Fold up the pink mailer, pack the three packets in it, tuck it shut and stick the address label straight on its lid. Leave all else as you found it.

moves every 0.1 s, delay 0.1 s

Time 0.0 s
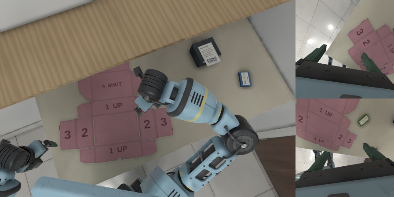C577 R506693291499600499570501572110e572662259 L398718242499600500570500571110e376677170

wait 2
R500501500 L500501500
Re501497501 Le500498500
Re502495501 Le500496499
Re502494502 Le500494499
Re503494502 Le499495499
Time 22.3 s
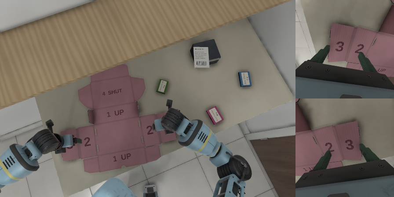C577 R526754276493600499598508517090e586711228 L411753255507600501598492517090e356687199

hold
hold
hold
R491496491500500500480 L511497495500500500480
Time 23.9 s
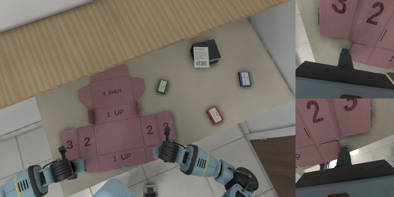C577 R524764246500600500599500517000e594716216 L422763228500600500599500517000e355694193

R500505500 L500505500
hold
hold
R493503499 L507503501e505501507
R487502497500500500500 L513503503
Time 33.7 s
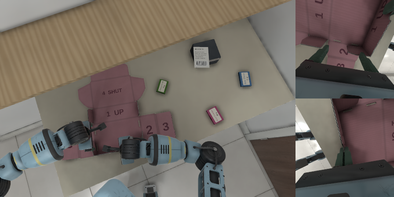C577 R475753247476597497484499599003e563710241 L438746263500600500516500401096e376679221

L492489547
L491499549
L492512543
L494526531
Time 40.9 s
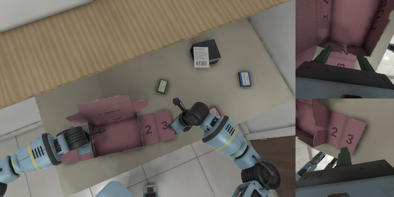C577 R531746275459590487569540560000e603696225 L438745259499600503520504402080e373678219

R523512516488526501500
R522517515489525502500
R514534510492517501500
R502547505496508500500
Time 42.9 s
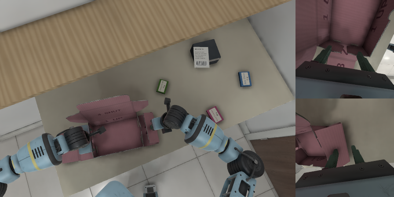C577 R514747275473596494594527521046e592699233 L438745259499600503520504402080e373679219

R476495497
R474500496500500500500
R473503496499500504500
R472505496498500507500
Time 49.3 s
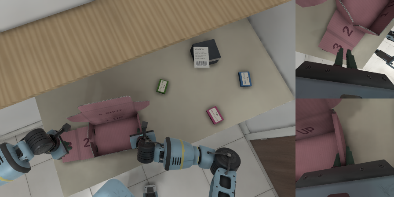C577 R497761273489587547598500521009e578711235 L414741251515599494559486420012e354676201

L483509496494471491500
L483509496494471491496
L482509497494471491500
L482509498494472491500e490500478
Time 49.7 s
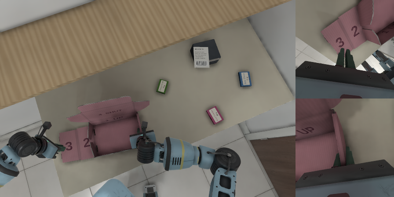C577 R497761273489587547598500521009e578711235 L406744250531595496584470454005e348678190

L483508498494472491500e490498478
L483508498494471491494
L482511498494471491500
R501505502 L484516499495474492500
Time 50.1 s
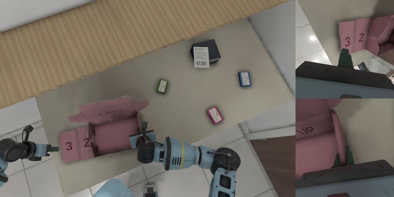C577 R497761273489587547598500521009e578711235 L398748249545589505589454502000e343679178

L490535499496482494500
L499546500498492497500
L513532503
L521509506
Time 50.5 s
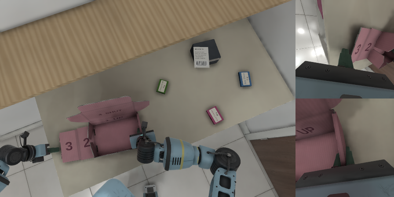C577 R497761273490587547598500521009e578711235 L396762248549586510584450519000e344683177

L517495504501500501500e502497508
L510490502
L511485503500500500500
L516484504
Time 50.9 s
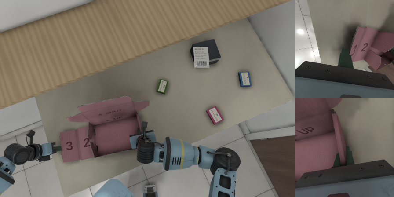C577 R497761273490587548598500521009e578711235 L402760250549587511585450518000e345684180

L521486506
L524491506499500501500
L525494506499500505500
L524496505498500508510
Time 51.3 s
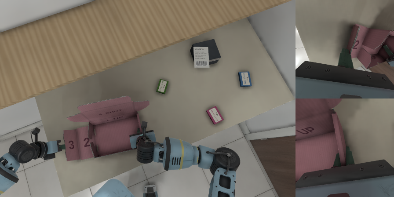C577 R497761273491588547598499521009e578711235 L412754252546588510586453519000e347683185

L523491505497500510500
L518487504497500511524
L516484505498500511500
L517484505498500510522
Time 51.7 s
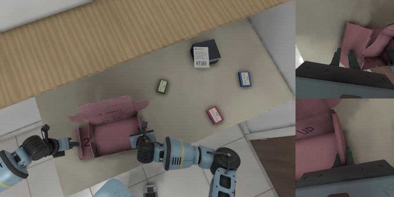C577 R497761273490588547598500521009e578711235 L419749254533594507592466520028e350682193

L520486505498500509500e515491526
L522491505498500507511e517493526
L524495506e517498522
L525500507499500500500e515503517
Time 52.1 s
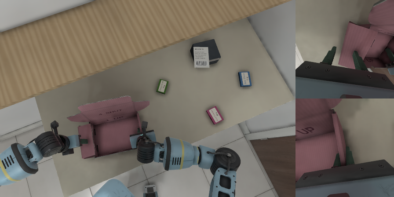C577 R497761273490588547598500521009e578711235 L428744256522597505595477521053e357678203

L526502507501500496500e512506512
L527505507502500493497
L527506506502500492500
L524506506501500493500
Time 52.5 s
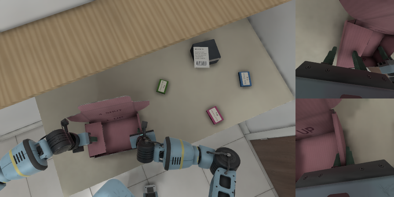C577 R497761273490588547598499521009e577711235 L439745258529596506593471521050e362681209

L514504504
hold
hold
L499509501506498511492
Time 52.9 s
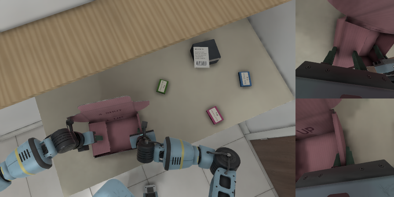C577 R497761273490588547598499521009e578711235 L444746259533594507592466520050e365684210

L497517503512496522476
L495521503516496524500
L494528503519497523490
L494530502521498518490
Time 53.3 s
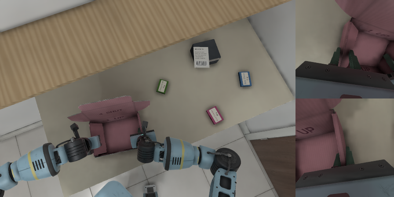C577 R497761273491588547598499520009e578710235 L441752260505596526597490521027e369683215

L491526501521498513490e509518500
L494527501514499506494e506516498
L496521501
L498516500500500501500
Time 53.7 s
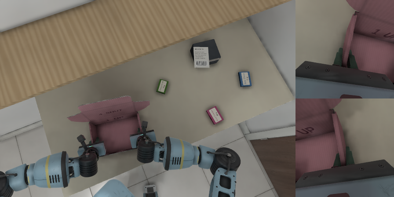C577 R497761273491588547598499521009e577710235 L440760260489587549598500522015e374689216

hold
hold
hold
L497512501502500500492
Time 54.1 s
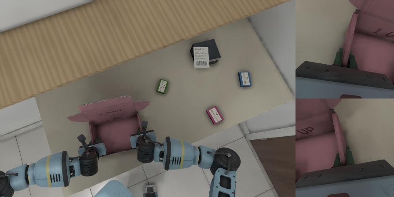C577 R497761273491588547598499521009e577710235 L440760260489588547598500522015e375689216

L497511501502500501492
L497511501502501501493
L498511502502501501494
L499511502502500501495
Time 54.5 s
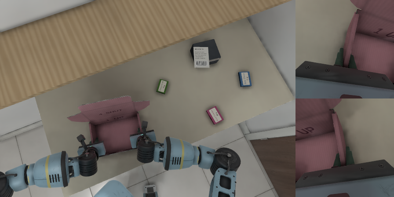C577 R497761273491588547598499521009e578710235 L439760260490588547598500522010e374689216

L499511502502500501495
L499511502502500501505
hold
hold
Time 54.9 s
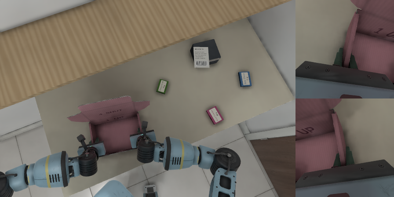C577 R497761273491588547598499521009e578710235 L439761260490588547598500521014e374689216

L499510502
L499511502
L499513502
L498515502
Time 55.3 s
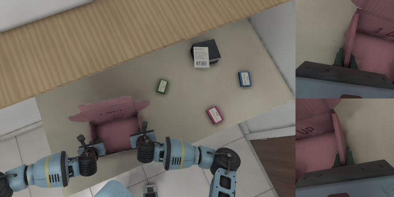C577 R497761273491588547598499521009e578710235 L439761260491588547598499521014e374689216

L498516502
hold
L498515502
hold
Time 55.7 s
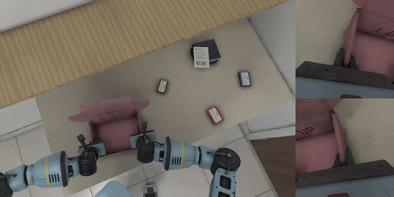C577 R497761273491588547598499521009e578710235 L440761260492588546598499521014e374690216

hold
hold
hold
hold
R499496501503499502513 L498501502504499503510
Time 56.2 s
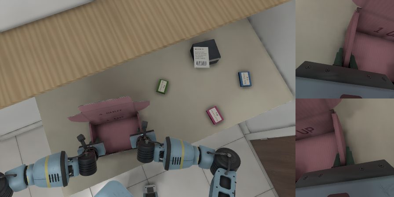C577 R497761273491588547598499521009e578710235 L440761260492588546598498521014e374690216

R500485500503499502517 L498486500504499503512
R502465496 L499464497e496483504
R506449490502499500500 L499447491503501501500e491472503
R520450487500494498500 L493448486501510501500e479467493
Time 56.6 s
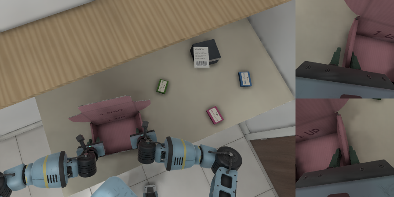C577 R497754273489587548598500521026e579709236 L439754259490587548598500521026e373687216

R535462491497487497507 L485459485500520501500e467468479
R549480506496480495500 L474476486499525502500e460472466
R559494523495475492508 L459494488498527505500
R500500500499499501500 L498501500500501500503
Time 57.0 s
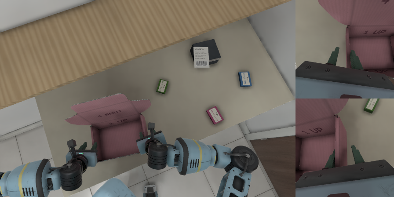C577 R504738268486588545594498534039e587699237 L442733254507585551600493497032e363674212

R499498500
L501498499500501501500
hold
hold
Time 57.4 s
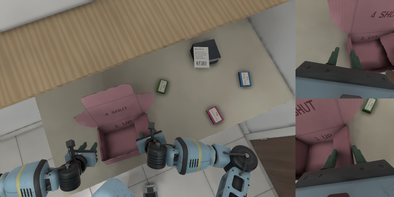C577 R504737268485588545594498534048e588699237 L441733254508585552600493496035e362675211

R499502500500499500500
hold
hold
hold
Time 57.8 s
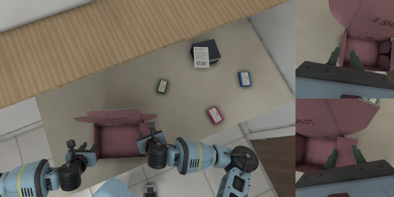C577 R504738268484588545594499535048e588699236 L441733254507585551600494497035e363675211

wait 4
R500500500
R501500499499500501538 L501504500500499501494
R504500496491503506500 L502520504499496503500
R508501493483505511532 L503536507498493506500e521517515
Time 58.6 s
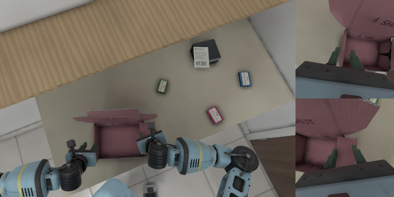C577 R504738268484588544594500535048e588699236 L441734254506585551600494497029e363675212

R510500492480506514500 L503539508498495505500e519518512
R510500490479506515500 L502535507e511517504
R509499489479506514495 L499533506e506518499
R508499491480506514491 L499531505500500500491e505516498
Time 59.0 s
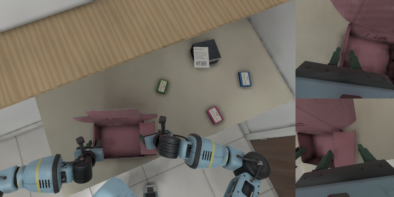C577 R508737264466592518593530521075e600696229 L442751257498587549600500504029e371684216

R507505492482505513500 L500528503e505514498
R506514493484504511500 L500522502501500500480e504511498
R503523495490502506500 L500512501
R499527499 L499509499
